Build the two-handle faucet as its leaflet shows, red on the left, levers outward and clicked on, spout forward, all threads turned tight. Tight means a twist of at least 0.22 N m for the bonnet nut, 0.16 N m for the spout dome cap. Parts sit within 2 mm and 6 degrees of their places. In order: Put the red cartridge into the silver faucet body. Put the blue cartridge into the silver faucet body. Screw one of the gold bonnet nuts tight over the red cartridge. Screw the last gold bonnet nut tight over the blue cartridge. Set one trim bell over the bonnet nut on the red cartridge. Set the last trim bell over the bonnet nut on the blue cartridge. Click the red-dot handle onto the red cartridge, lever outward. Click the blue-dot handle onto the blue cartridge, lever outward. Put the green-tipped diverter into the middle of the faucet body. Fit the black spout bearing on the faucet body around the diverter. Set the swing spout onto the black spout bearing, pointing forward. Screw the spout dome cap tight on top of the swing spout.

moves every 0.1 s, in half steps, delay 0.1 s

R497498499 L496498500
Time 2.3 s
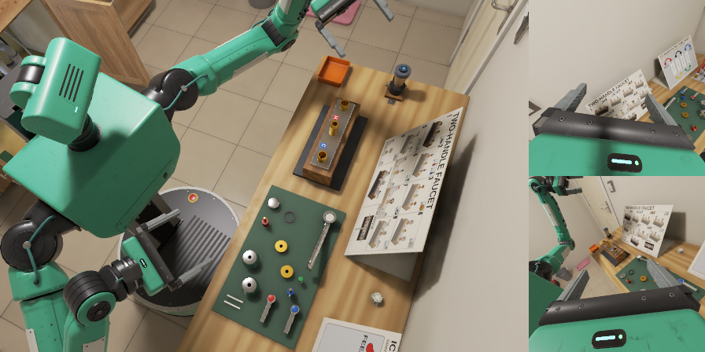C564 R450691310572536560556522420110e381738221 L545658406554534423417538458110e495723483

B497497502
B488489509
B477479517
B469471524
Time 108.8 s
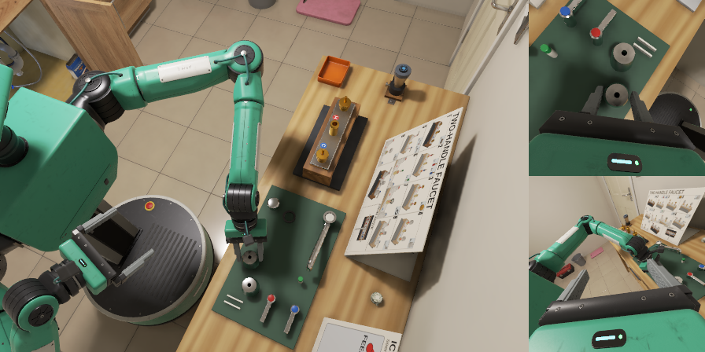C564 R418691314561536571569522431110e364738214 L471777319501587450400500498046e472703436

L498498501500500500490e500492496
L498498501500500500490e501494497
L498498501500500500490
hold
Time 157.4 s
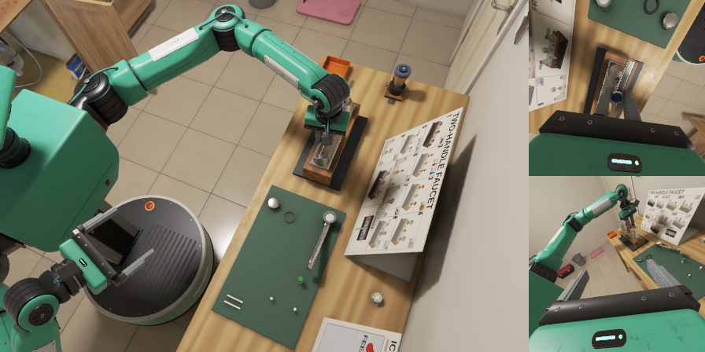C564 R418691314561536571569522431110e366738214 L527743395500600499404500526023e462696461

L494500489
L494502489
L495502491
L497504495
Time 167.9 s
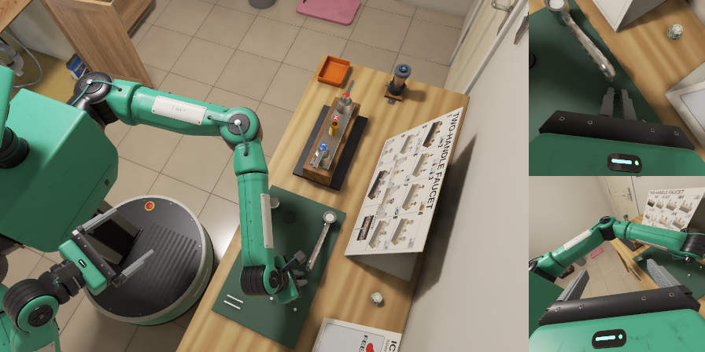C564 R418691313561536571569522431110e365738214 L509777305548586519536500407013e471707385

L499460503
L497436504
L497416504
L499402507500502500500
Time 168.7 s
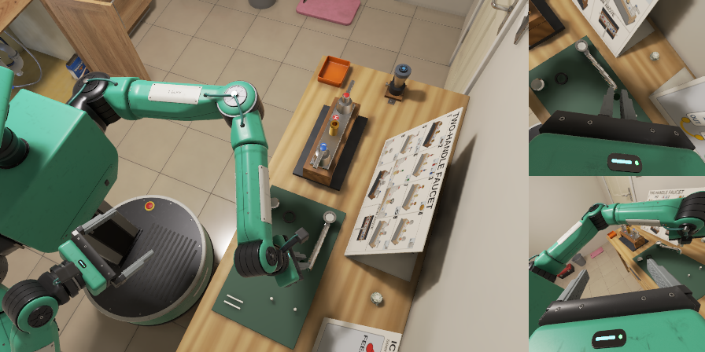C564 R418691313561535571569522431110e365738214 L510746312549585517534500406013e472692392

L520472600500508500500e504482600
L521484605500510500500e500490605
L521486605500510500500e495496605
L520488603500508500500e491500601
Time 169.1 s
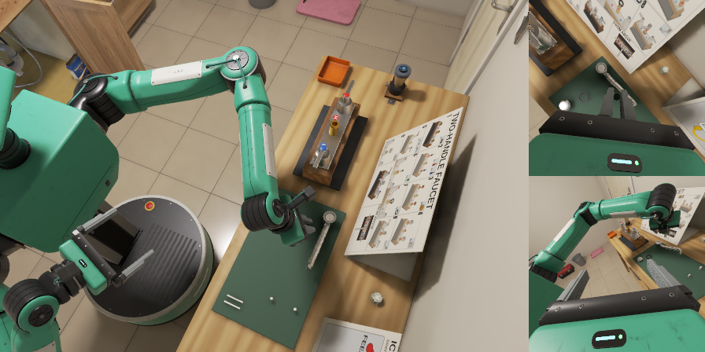C564 R418691314561536571569522431110e366739214 L515740334550586514527500404012e473688415

L519488606502508499500e485502602
L520488603502508499500e478500598
L520490603500508500500
L520490603500510500500
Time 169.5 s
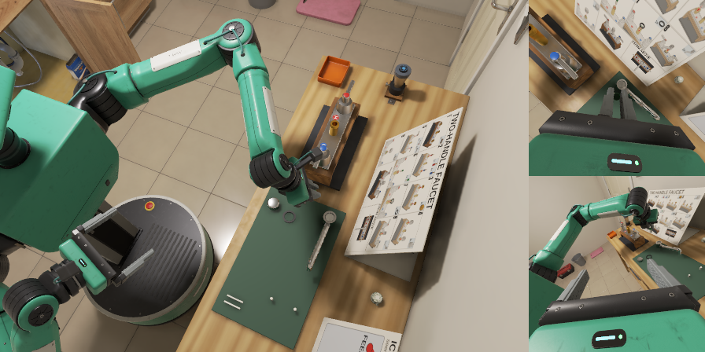C564 R418691314561536571569522431110e366738214 L520738357551585511521500402012e470687438

L521488605500510500500
L519488606500508500500
L518488604502508499500e457508580
L520488603502510499500e453508578
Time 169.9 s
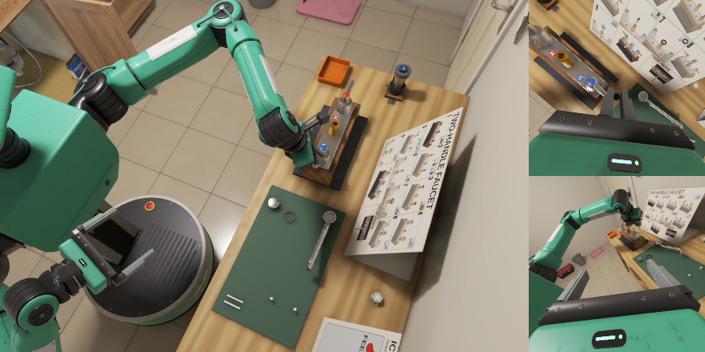C564 R418691314561536571569522431110e366738214 L524736380551586507513500401013e462690460

L520488603500510500500e452514571
L520488603500508500500e450516568
L518492600500508500500
L516506589500508500500
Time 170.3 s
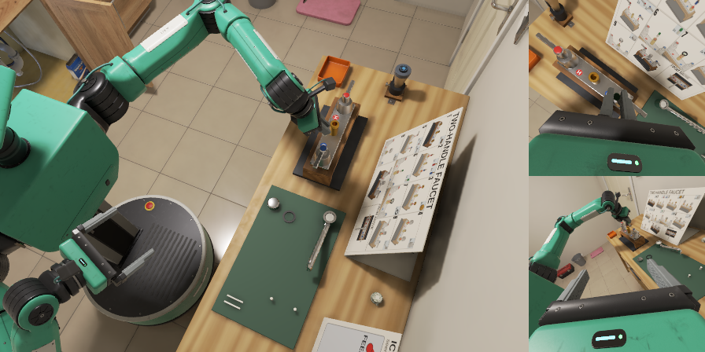C564 R418691314561536571569522431110e366738214 L529734403552586503506500400013e451693476

L510522569502506499500
L506530540
L501528515
L499516503
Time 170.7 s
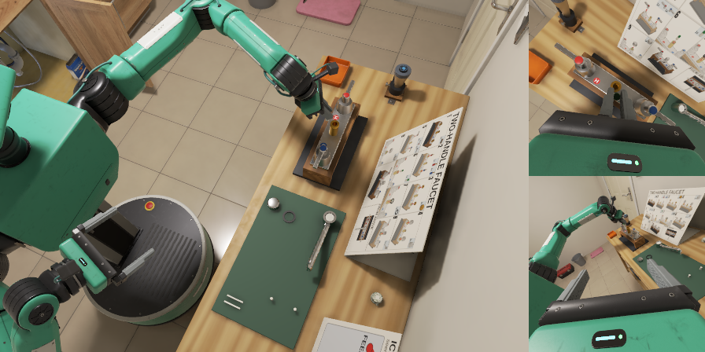C564 R418691314561536571569522431110e365738214 L532740415552585501502500400012e444697485

hold
hold
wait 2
L496498497500502500500
L495498496
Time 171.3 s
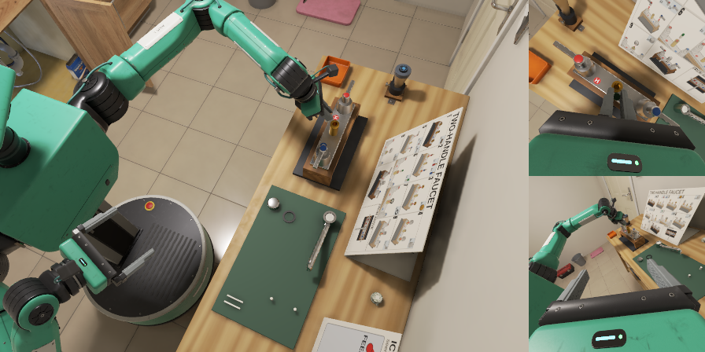C564 R418691314561536571569522431110e365738214 L532741416552585501503500400012e443697486

hold
hold
hold
L515498499
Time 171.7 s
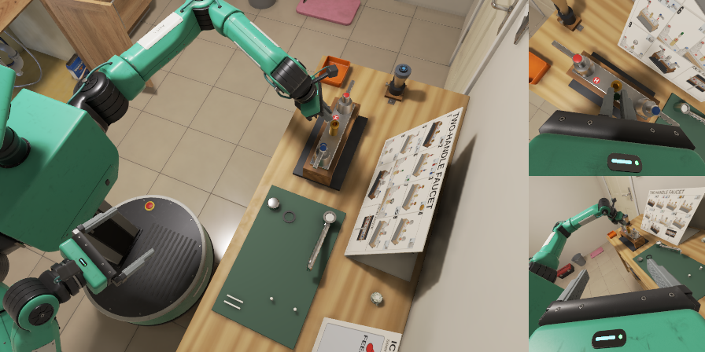C564 R418691314561536571569522431110e365738214 L532741415552586501502500400012e443697486

L530502500
L527510499
L516514500
L507508501
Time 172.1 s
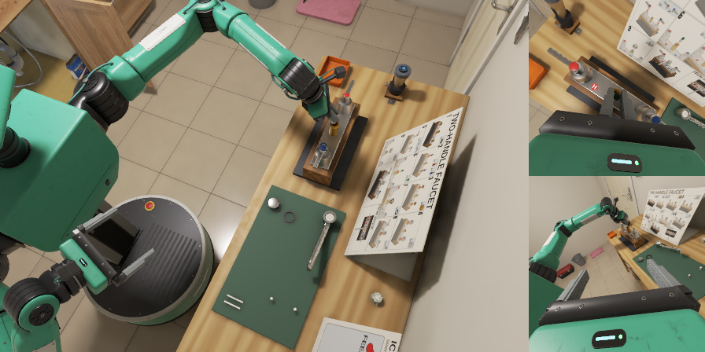C564 R418691314561536571569522431110e365738214 L537743415552586501502500400012e446697483

hold
L497498499
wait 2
L497502499
L497506499
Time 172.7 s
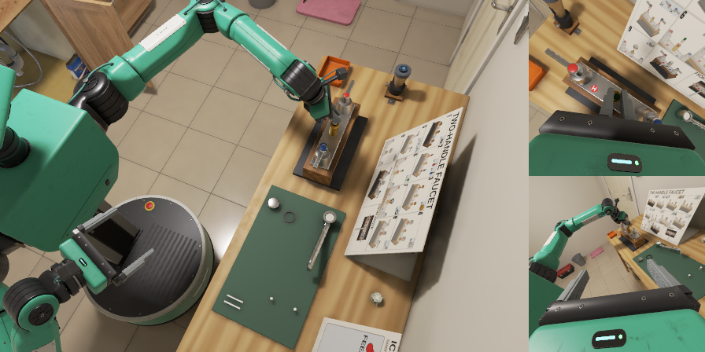C564 R418691314561536571569522431110e365738214 L538744415552586501502500400012e446698483

L497508499
L497508499
L497508499
L497506499
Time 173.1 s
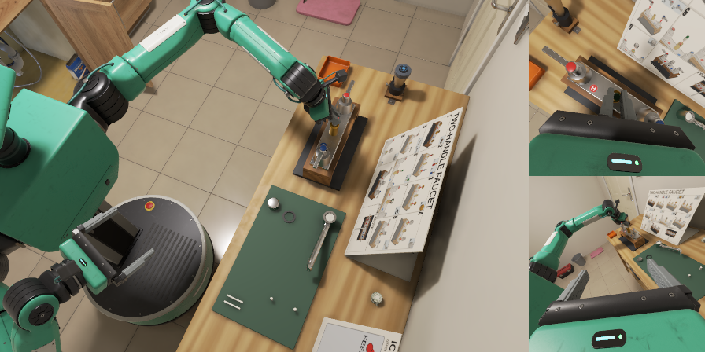C564 R418691314561536571569522431110e365738214 L538746415552586501502500400012e446698483

L499506498
L499508498
L497508499e503494496
L497506499
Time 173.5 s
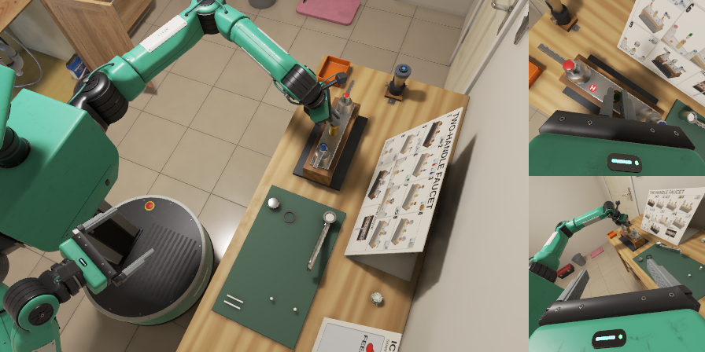C564 R418691314561536571569522431110e365738214 L538748415552586501502500400012e446699483

L497502499498500501500
hold
hold
L497498499502500499516
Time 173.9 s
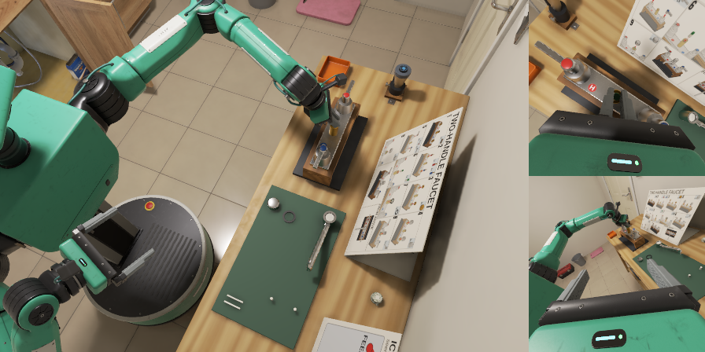C564 R418691314561536571569522431110e366738214 L538750415551586500502499400012e446698483

hold
L497498499500500500500
hold
L497494499500500500529
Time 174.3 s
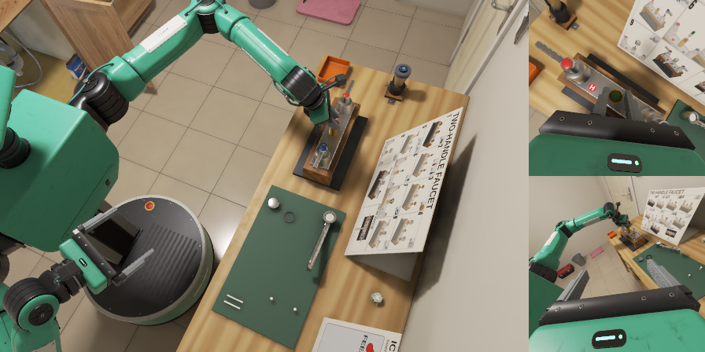C564 R418691314561536571569522431110e366738214 L538750415552586501502500400028e446698483

L497480499
L495464496
L486452478500502500500
L474450457500504500500
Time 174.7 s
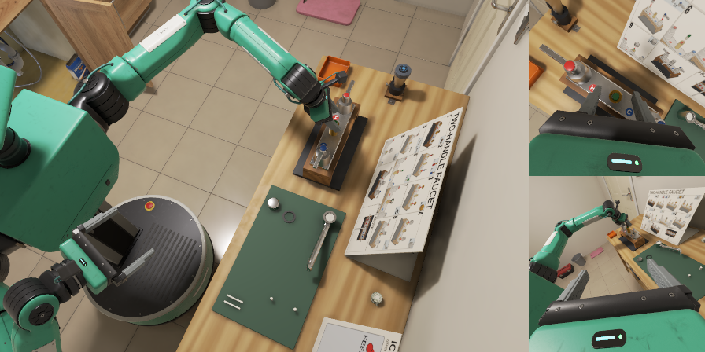C564 R418691314561536571569522431110e366738214 L538746415551586501502500400057e446698483

L462466434500506500500
L450490416500506500500
L446500409501508502500e529488466
L446502409501508502500e530484463
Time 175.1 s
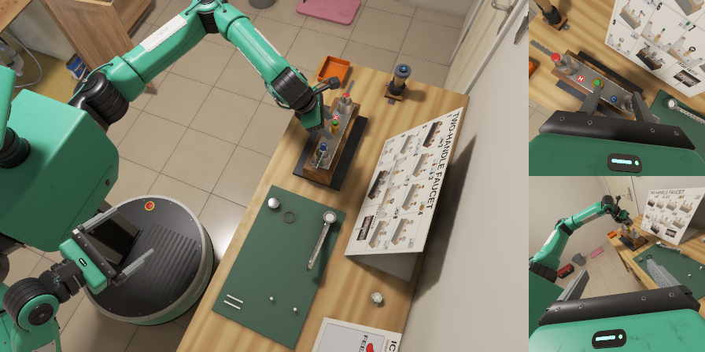C564 R418691314561536571569522431110e366738214 L530740402551586499498500400057e449695479

L446500409500508500500e534486454
L446502409499508503500e535490451
L446502409499508503500e537492446
L448502408500508500500e537490441
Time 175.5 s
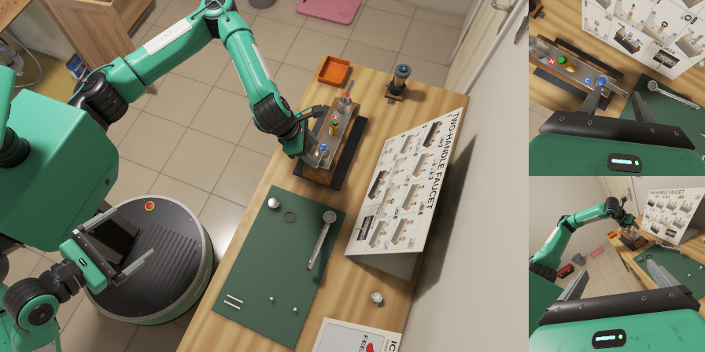C564 R418691314561536571569522431110e366738214 L518740381550586496492500400057e456692470

L446504409500510500500e535486435
L448508412499508503500
L454532425499506503500
L465560439500506500500
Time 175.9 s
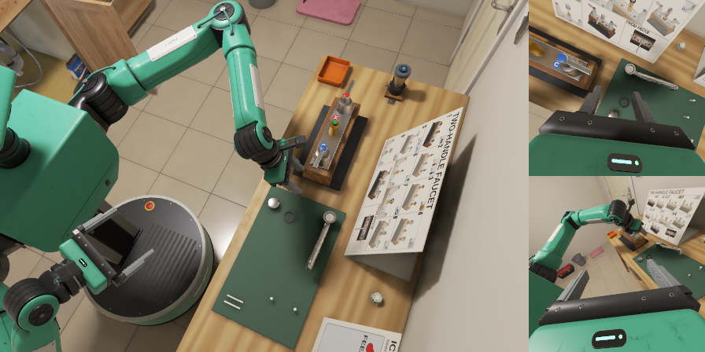C564 R418691314561536571569522431110e366738214 L507742361549587493486500401057e463690457

L479582466500504500500
L492592489
L497590499e508538486
L497576499e507530487
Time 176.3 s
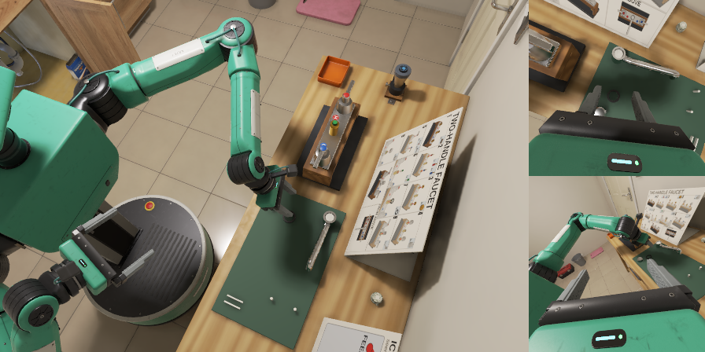C564 R418691314561536571569522431110e366738214 L502759353549587492483501401057e468697449

L497554499
L498536501
L498516501
hold
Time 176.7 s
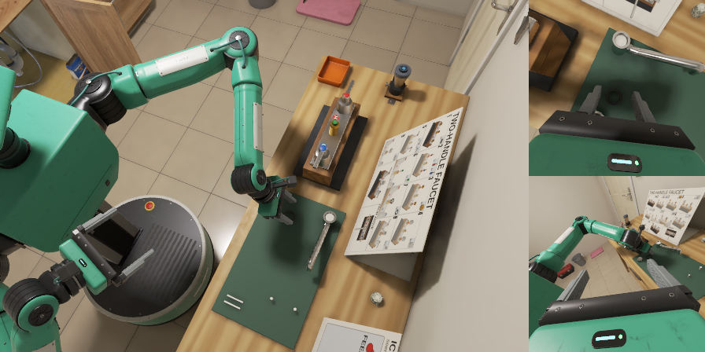C564 R418691314561536571569522431110e366738214 L502772353549587492483500401057e469702447

hold
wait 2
L499498503
hold
hold
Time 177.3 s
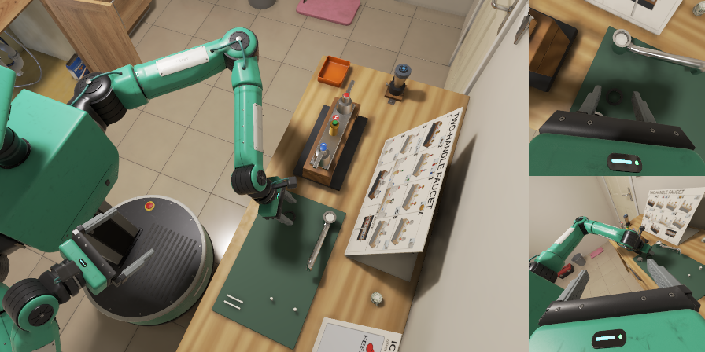C564 R418691314561536571569522431110e366738214 L502773353549587492483500401057e469703447

hold
L498508501
L498520501
L496528502
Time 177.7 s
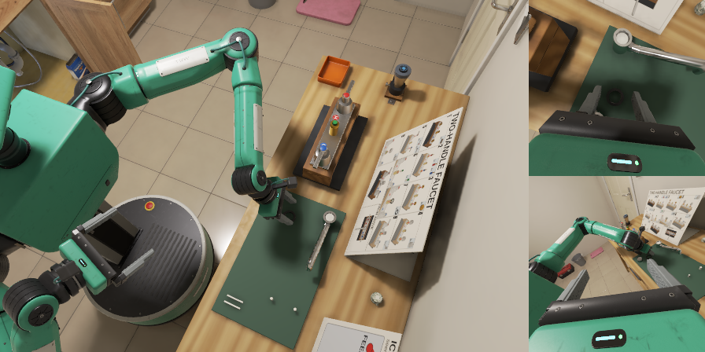C564 R418691314561536571569522431110e366738214 L502774353549587492483500401057e469703447

L496532500
L497528499
L498520501
L498508501
